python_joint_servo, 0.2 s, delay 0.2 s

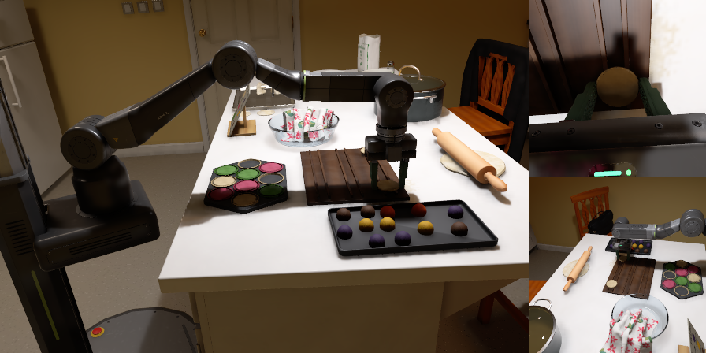R joints 28 73 21 0 86 -91, 694 -411 26, -1 0 -100, 90 -44 -1, 56. Torso joints 441. Base. Camera 55 -1146 503, 36 83 -42, 90 -42 -7
arm.servo_j([0.487, 1.270, 0.371, -0.004, 1.503, -1.597])
arm.gripper.move(0.056)
torso.move(0.441)
base.move(0.000, 0.000, 0.000)

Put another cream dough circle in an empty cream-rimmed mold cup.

arm.servo_j([0.470, 1.153, 0.499, -0.004, 1.492, -1.579])
